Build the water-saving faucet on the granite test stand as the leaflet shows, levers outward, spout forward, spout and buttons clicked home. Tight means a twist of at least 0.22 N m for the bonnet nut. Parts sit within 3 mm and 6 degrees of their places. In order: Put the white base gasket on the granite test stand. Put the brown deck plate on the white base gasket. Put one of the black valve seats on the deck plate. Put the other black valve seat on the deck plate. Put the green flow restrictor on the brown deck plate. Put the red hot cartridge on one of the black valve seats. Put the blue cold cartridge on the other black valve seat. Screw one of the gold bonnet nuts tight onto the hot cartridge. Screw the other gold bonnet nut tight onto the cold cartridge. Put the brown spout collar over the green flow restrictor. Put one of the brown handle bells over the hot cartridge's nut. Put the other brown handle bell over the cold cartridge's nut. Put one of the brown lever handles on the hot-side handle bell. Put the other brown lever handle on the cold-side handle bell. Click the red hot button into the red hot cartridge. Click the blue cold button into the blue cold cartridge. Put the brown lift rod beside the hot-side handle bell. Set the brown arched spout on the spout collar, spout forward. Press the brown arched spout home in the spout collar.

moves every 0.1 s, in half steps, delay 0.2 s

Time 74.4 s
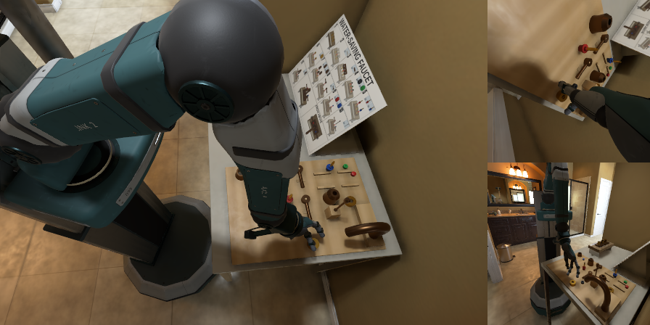C561 R549668272542557430548551571006t575575593i519586628m503606625e497535292

Rt458456505
Rt482480497m501498493
Rt491492498m500500495
Rt494497499m500500496
hold
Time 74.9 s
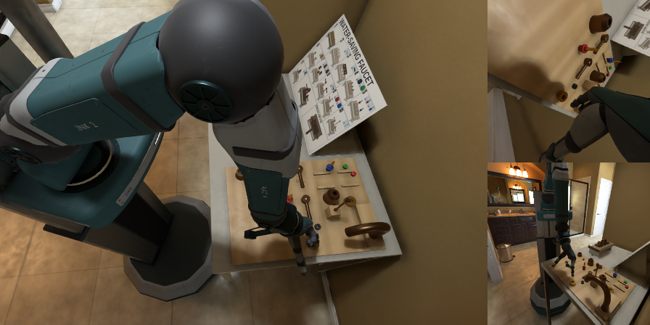C561 R549668272542557430548551571071t520488623i515605624m506543577e497535292

hold
R502502505507506499500t499511501i500484501
R507506509512514498500i500484500
R509510515519520497500t500513501i500486496
R512514518523524497500t500510497i500487483
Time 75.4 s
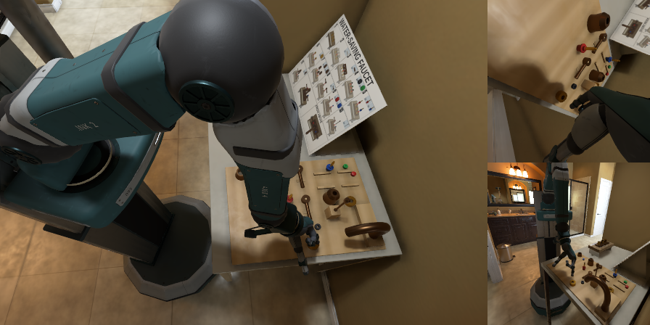C561 R549669273541559430551549571061t515494624i515596625m506544575e497535292

R514514519526528496500t500511490i501488484
R514514519526528496500t500513483i501490488
R516514520526528496500t500509485i501491496
R513514521525528497500t501511491i501494500
R513514521525528497500t501510497i501495500
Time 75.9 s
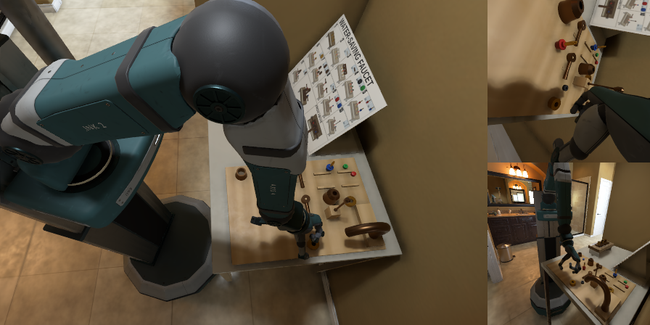C561 R552672277527572436568533566031t516513612i516575608m506544575e499537294

R513514521525528497500t500504499i500496499m500500499
R514514519525530497500i500499500
R512514518525530497500t500501499
R512514518525530497500t501502500
R514514519525528497500t501503499i501496499
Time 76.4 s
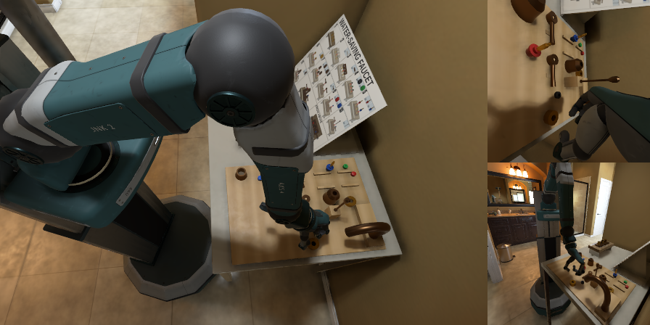C561 R554677282514585449584518552020t516521606i517569607m506544574e501540295

R512514518523528497500t501509497i502490496m500500497
R512514518525530497500t500501500i500501500m500500501
R512514518525530497500m500500501
R512514518523528497500
R510516517523528497500
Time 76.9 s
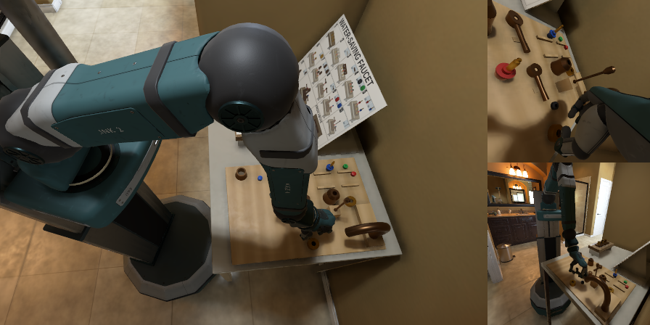C561 R557681287504594466595506530012t517527605i518565606m506543573e502544296

R510516517525530497500
R513514516525530497500
R511514515524530499500
R509514515520526498500
R507512514518522499500
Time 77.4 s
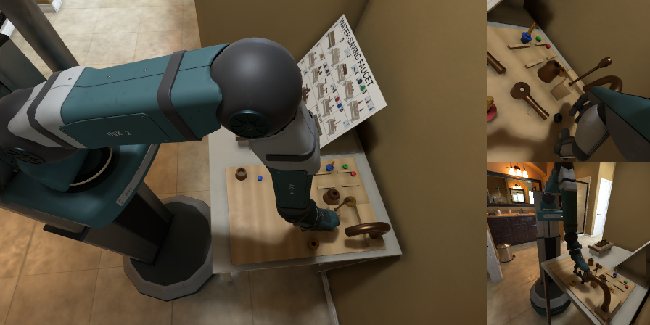C561 R560685292500599487600500505016t517525606i517569607m506544574e504548297

R504510510513516499500
R504506506509512499500
R503502503505506498500
hold
hold
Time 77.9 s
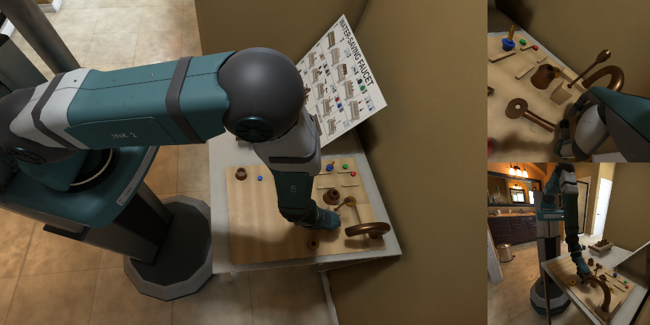C561 R562688295500600500599500489017t517525606i517569607m506544574e506551298

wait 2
R504508495
R508514490500502500500
R506518492
R503516497
hold
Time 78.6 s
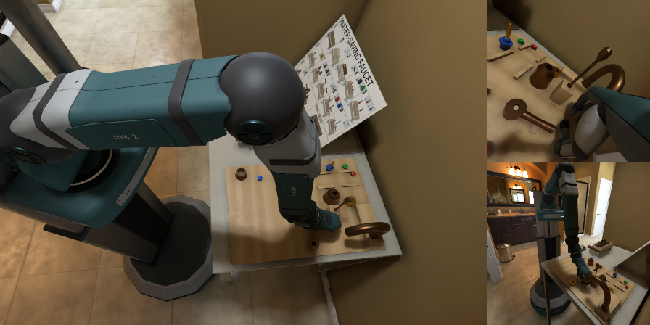C561 R563689295500600500599500488017t517525606i517569607m506544574e506554298

hold
hold
Rt500505500i500495500
hold
Ri500495500
Rt501502500i501495500
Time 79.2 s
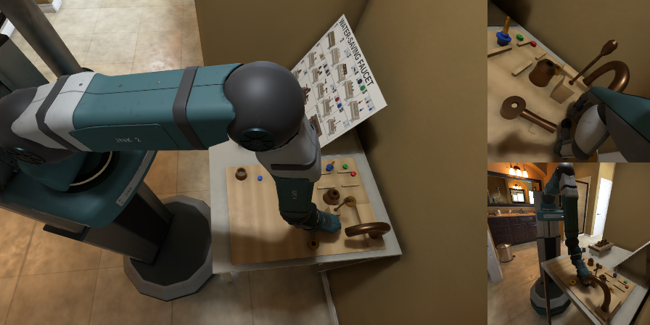C561 R563691294500600500599500487015t517526606i517568608m506544574e507555298

Ri501495500
Rt500497500i501495500
Ri500495500
Ri500495500
Rt500498500i501495500
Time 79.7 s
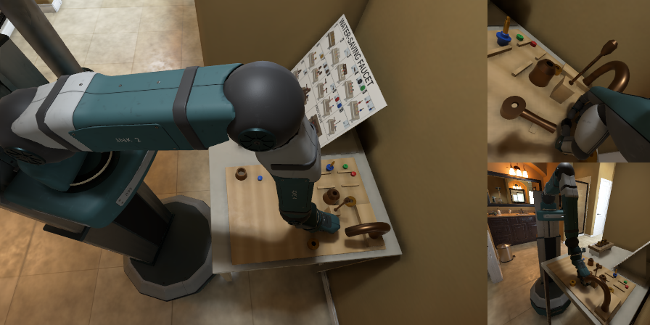C561 R563691294500600500599500487007t518530606i518560608m506543574e507555298

Ri501495500
Rt500502500i500499499
Rt500505499i500498498m500500498
R498488499m500500497
R497466501m500500497
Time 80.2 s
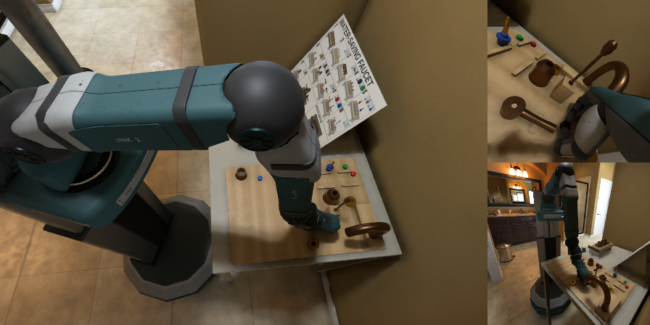C561 R563691294500600500599500487008t517526606i519555609m506543574e507555298

R487444510500498500500m500500497
R472434525500494500500m500500497
R455438540500492500500
R443448554500490500500m500500497
R433462563499486502500
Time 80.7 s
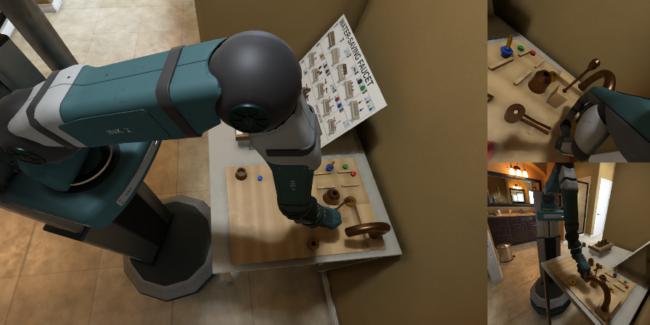C561 R560681297501600500599499489007t518529607i518558609m506544570e503545299

R425472571499484502500m500500497
R421480575502484501500
R421486580502482501500
R423490585499478502500
R430490590499474502500
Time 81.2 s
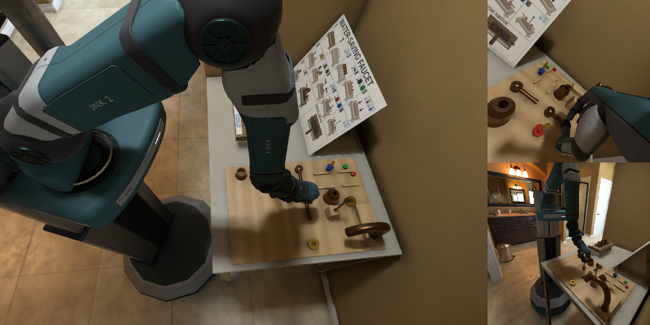C561 R540671314501600500600499503007t518529607i518558609m506544565e496531311

R438490598502474501500
R446488603502472501500
R452488606502470501500
R457488608500468500500
R462488612502468501500
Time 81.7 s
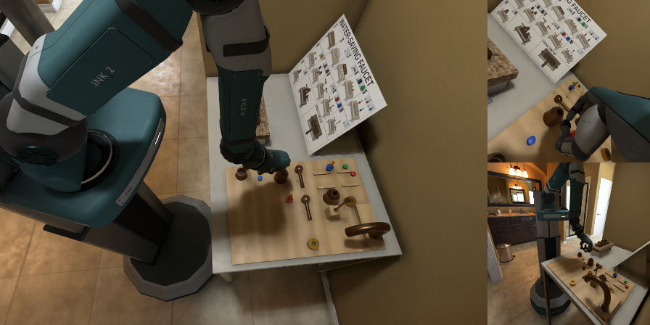C561 R525668335500600500597500523007t518529607i518558609m506544565e492528323

R466488614502470501500
R469488615502470501500
R473486617502470501500
R478486610502474501500
R483488599502478501500
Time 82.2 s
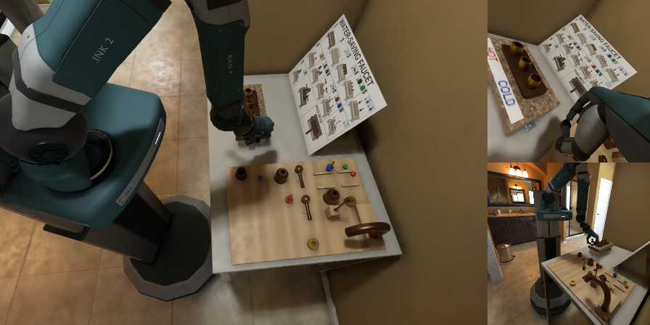C561 R516665362501600500587500549007t518529607i518558609m506544565e484525340

R489492580502484501500
R491494559500488500500
R494496536500492500500
R495498517
R498500506502500501500
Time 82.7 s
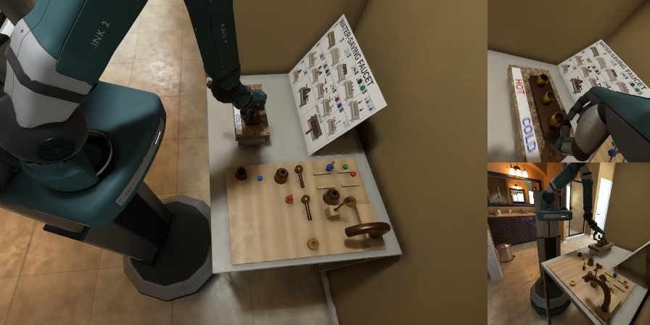C561 R513663384500600500577500564007t518529607i518558609m506544565e477525349

hold
hold
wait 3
R499502502
R500506504
R500508504
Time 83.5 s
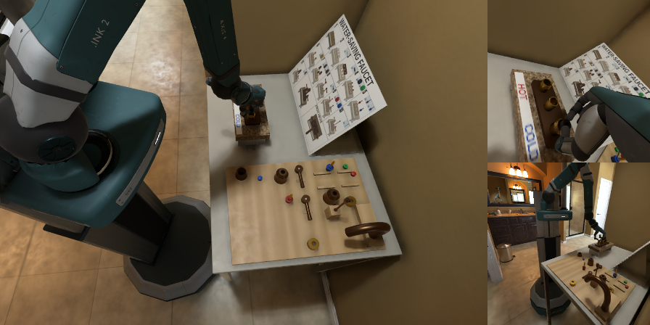C561 R512663386500600500576500564007t518529607i518558609m506544565e476525350

R499508502
hold
hold
hold
Rt500501499i501497499
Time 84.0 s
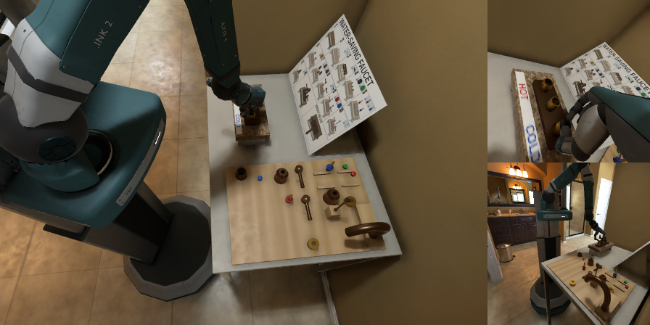C561 R512664387500600501576500565007t517529607i518558609m506544565e477526351

Rt500499500i500499500
Rt500497500i500502500
Rt499495501i499504500
Rt499494501i498511499m500500502
Rt500499500i499509499m500500505
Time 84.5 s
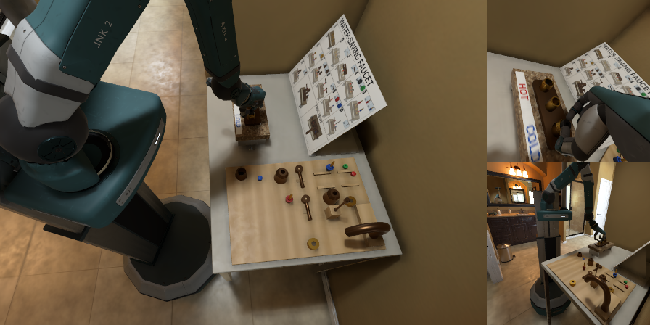C561 R512664387500600500576500565008t517528607i518558609m506544565e477526351

Rm500500506
Ri500501500m500500506
R508498490500502500500m500500504
R521492476500506500500
R540488456500514500500m500500501
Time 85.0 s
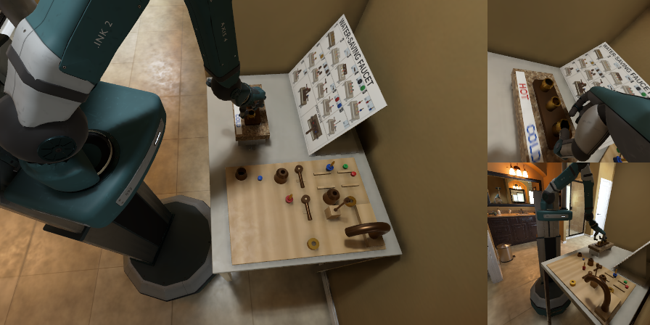C561 R512664387500600500576500565016t517525607i517568608m506543571e477526351

R559486436500520500500m500500501
R560466434500520500500
R545430449500516500500
R523400471
R510388487
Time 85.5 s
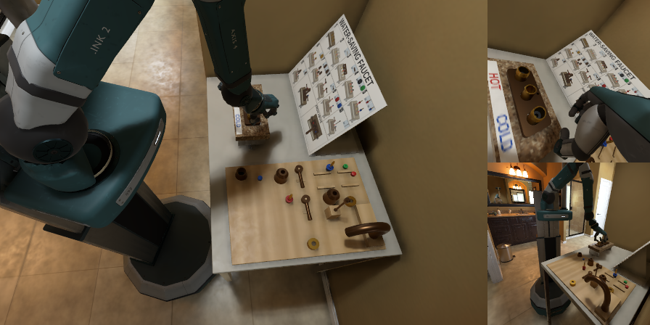C561 R522660375500600500584500554015t517525607i517568608m506543574e480523343

R508388490498502499500
R515390485497502501500
R527410466494504500500
R547440444491506501500
R567476433489506500500
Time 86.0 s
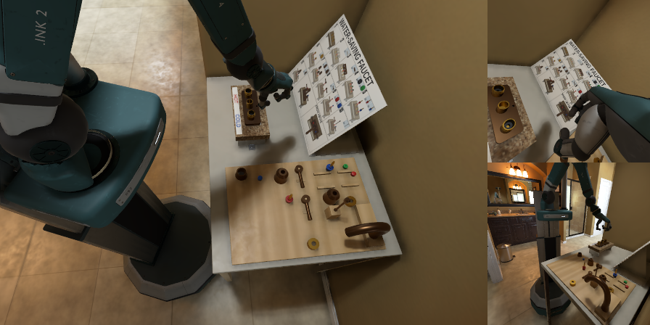C561 R527633371500600500586500551015t517525607i517568608m506543574e464506330

R586504434487506499500
R596518440489504500500
R604520452489504500500
R609518463491502501500
R611518473492502499500
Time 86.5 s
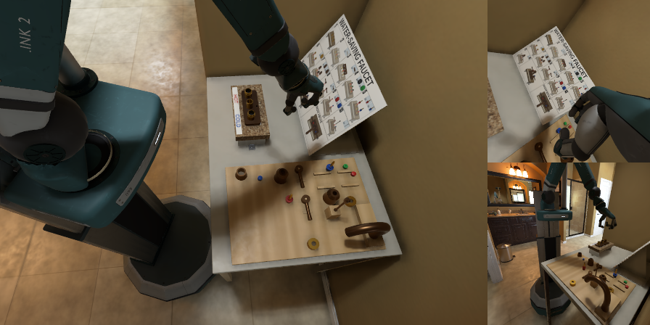C561 R544627356500600491589504546015t517525607i517568608m506543574e467506324

R612520480494500500500
R613522484494500500500
R606536485494498500500
R596556488
R581576493496498498500
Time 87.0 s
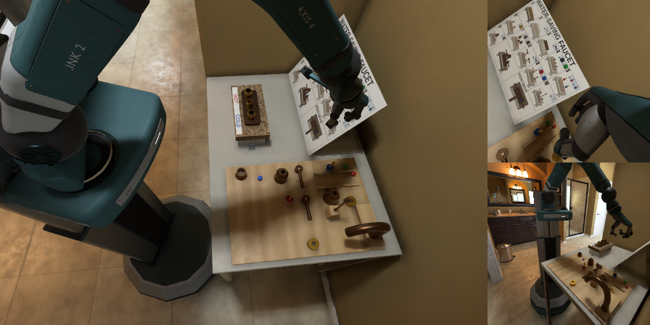C561 R572632350499599484589509545015t517525607i517568608m506543574e485519324

R565590495
R549600497499498497500
R536608498499498497500
R525612497
R518614499
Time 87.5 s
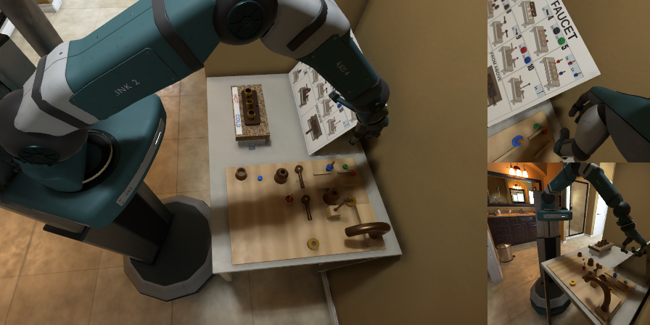C561 R592651347498598481588511546015t517525607i517568608m506543574e501542325

R511608500501500498500
R506598502
R502578501
R499556502
R499532502
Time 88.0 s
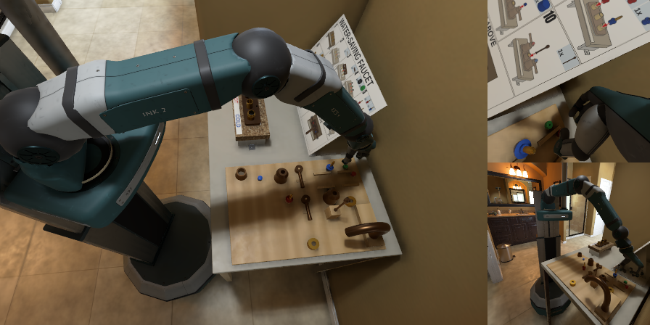C561 R596679347498598480588511546015t517525607i517568608m506543574e508566326

R499514502
hold
hold
hold
hold
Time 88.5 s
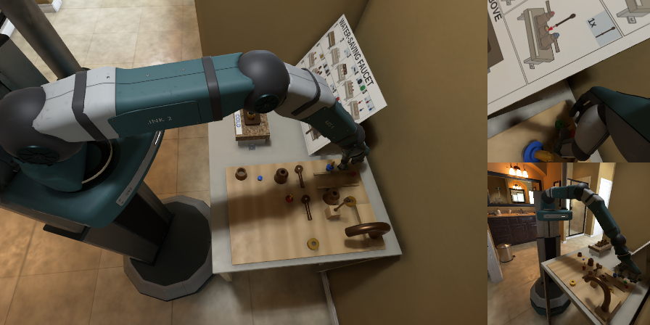C561 R596687347499598480588510546015t517525607i517568608m506543574e509573326

Rt500499501i500503501m500500501
Rt500489510i499516506m499505512
Rt500469514i500539506m498525533
Rt498450505i503550500m498565538
Rt497451491i505543493m499578521
Rt497468487i504524492m500558502
Rt499486490i502510495m500526493
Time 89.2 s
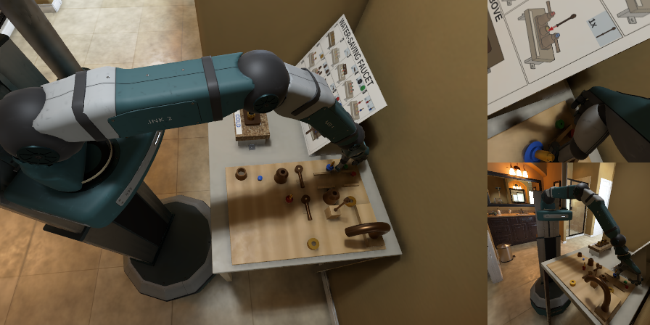C561 R596687347499598480588510546075t517497621i517605615m504568609e509573326

Rm500511495
Rt501498497
R502498496497496501500
R503492493491488501500
R505488489487480499500
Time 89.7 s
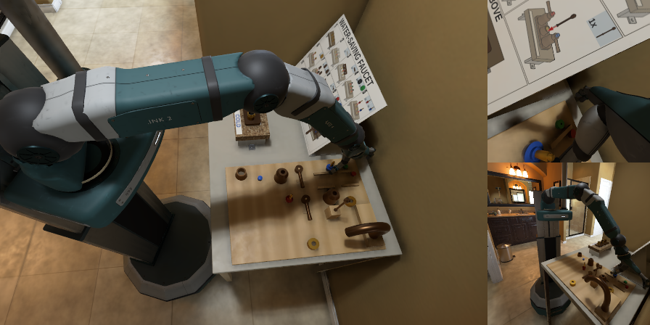C561 R596687347499598480588510546096t515464607i521630607m504630609e509573326

R507482488483472499500
R509480484480468500500
R510478482478466502500
R508478482480466502500
R508478482480466500500
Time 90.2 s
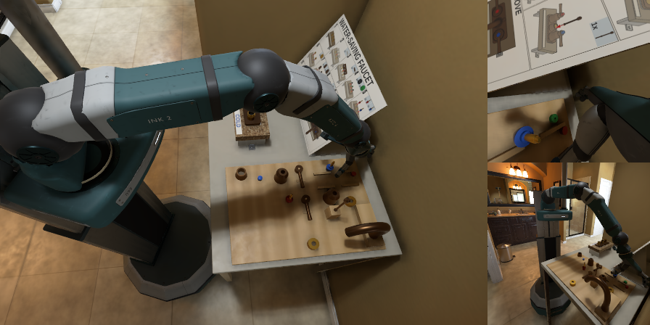C561 R598683344504595468578517560096t516464606i521630607m504630608e509572326

R508480482480466500500
R508480482480466502500
R508480482480466502500
R508480482481466503500
R508480482482466501500
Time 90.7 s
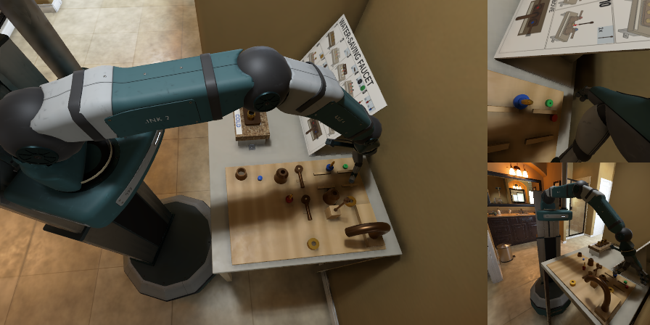C561 R600678339515587454556531577096t516464606i521630607m504630608e509570325

R508480480482466501500
R507480479482466501500
R507478479481464503500
R507478479481464503500
R507480479481466503500
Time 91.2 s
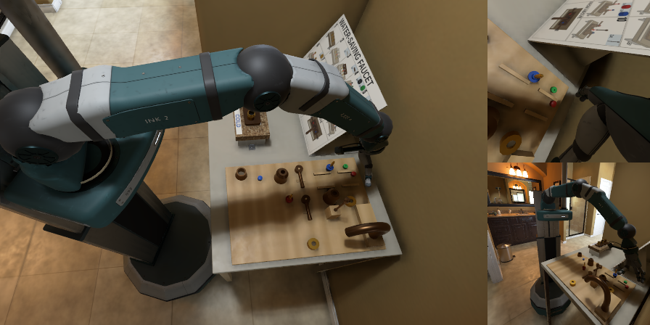C561 R603672334530579447531545584096t516464606i521630607m504630608e509568323

R506484485484466502500
R502490494484464502500
R501496503484464502500
R498500510486464503500
R498502514486464503500
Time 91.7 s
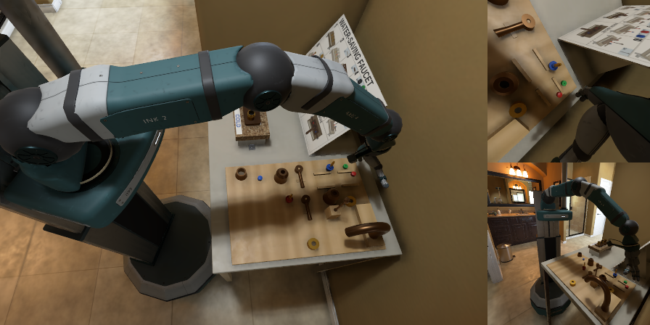C561 R605668330545572447503558581096t516464606i521630607m504630608e509567322

R498502516486464503500
R498504516486462503500
R498504516486462503500
R498504516488464502500
R497504518488464502500
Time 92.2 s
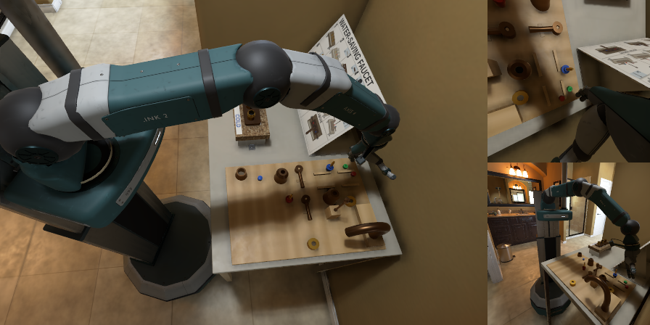C561 R605668334560567456476568569096t516464606i521630607m504630608e508568324

R497504518488462502500
R498504516488462502500
R498504514488464502500
R498504514490468502500
R499502513492474503500
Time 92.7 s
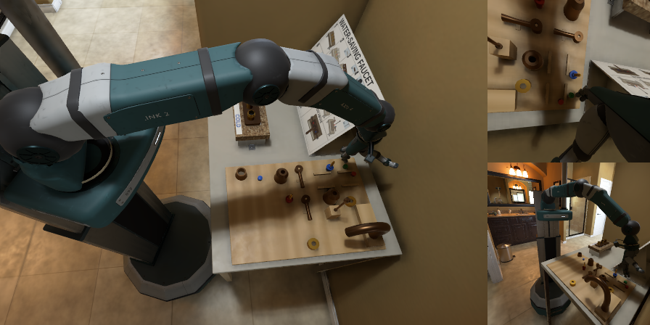C561 R605669339572564471454574549096t516464606i521630607m504630608e508568326

R499500508495482502500
R498500504497490501500
hold
hold
hold
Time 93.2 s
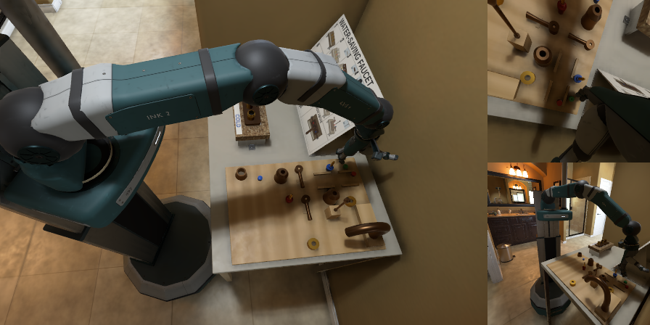C561 R605669342575564482444576534096t516464606i521630607m504630608e508570327

R500500500
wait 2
R499502497502506501500
R498502495504512500500
R497504492504516500500
R497504492504516502500
R496506494504516502500
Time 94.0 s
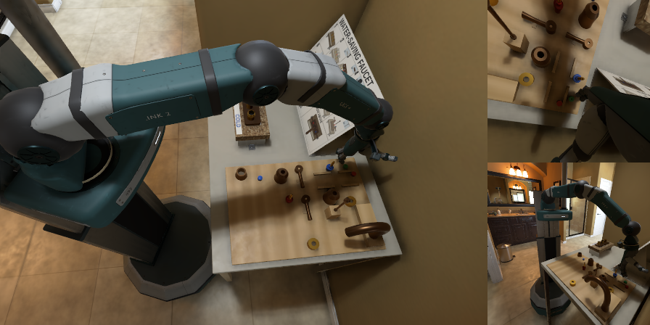C561 R604670342574564479446575538096t516464606i521630607m504630608e508570327

R498512495504516502500
R502524494
R507532494500504500500
R516522492500502500500
R524508490501502498500
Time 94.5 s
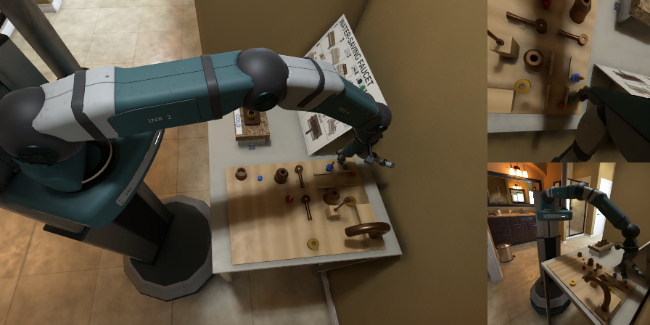C561 R604674340571565473450573546096t516464606i521630607m504630608e508573327

R526500489501502498500
R524500490500502500500
R514500493500502500500
hold
hold
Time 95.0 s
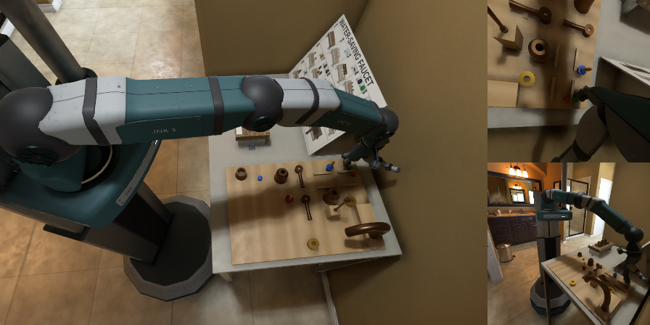C561 R610676338570565471451573547096t516464606i521630607m504630608e509585325

hold
R502486501
R502472501
R500466500
R498474499
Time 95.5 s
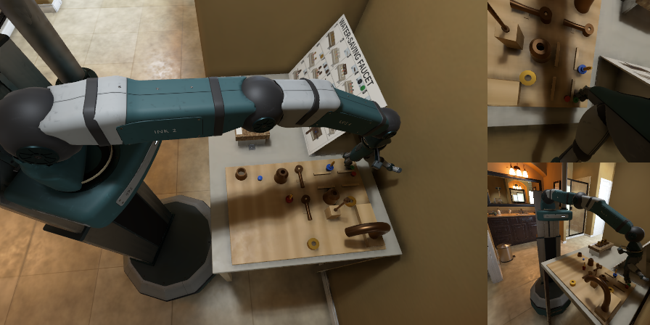C561 R610674338570565471452573548096t516464606i521630607m504630608e509585325

R498486499
hold
R500498500
hold
hold
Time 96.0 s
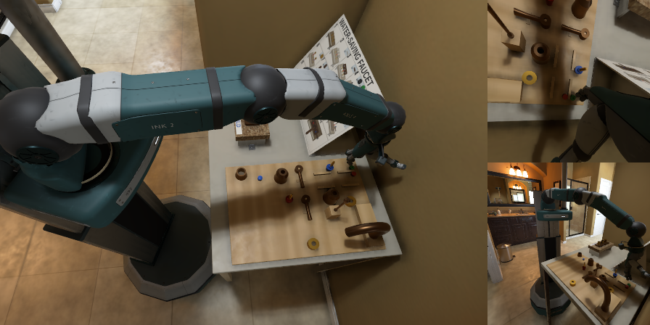C561 R610669338570565471452573548096t516464606i521630607m504630608e509579325

Rt500502502i499497503m500493503
Rt502508508i497490509m500461507
Rt500515513i495482514m501428490
Rt499519513i496481513m502427467
Rt501516509i497484508m502454460
Rt500510505
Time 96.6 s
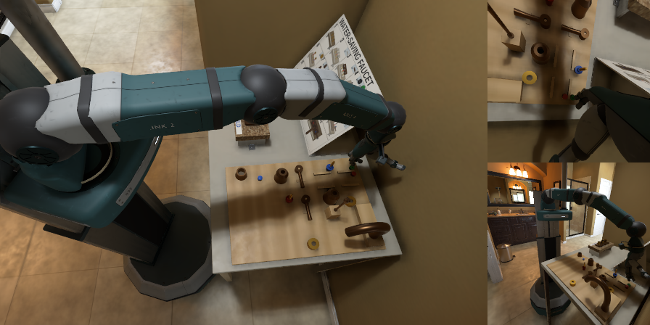C561 R610669338570565471452573548096t517471614i518621615m504590614e509579325

Rt500505502
hold
hold
hold
hold
hold
